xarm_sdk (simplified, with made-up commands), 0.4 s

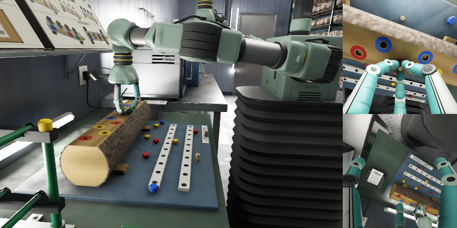R 362 -125 338, 0 0 -100, 0 100 0, 142, tips 0 -82 147, 71 41 147, -71 41 147. L 616 194 130, 0 0 -100, 74 -68 0, 7, tips 0 12 146, 9 -5 146, -11 -6 146. Base. Camera 392 957 331, 9 -96 -26, -100 -10 2
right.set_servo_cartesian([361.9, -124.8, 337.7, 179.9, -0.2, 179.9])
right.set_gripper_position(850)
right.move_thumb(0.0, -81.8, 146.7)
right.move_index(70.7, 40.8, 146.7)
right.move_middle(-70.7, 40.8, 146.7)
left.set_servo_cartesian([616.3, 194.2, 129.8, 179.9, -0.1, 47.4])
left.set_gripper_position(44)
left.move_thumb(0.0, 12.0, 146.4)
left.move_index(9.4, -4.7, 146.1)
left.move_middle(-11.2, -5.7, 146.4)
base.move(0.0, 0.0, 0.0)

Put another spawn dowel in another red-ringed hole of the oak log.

right.set_servo_cartesian([361.9, -124.4, 337.7, 180.0, -0.2, 180.0])
left.set_servo_cartesian([616.9, 194.8, 130.0, 179.9, 0.0, 48.4])
left.set_gripper_position(32)
left.move_thumb(0.0, 12.1, 146.4)
left.move_index(9.4, -5.2, 146.1)
left.move_middle(-11.2, -6.2, 146.4)
base.move(0.1, 0.0, 0.0)
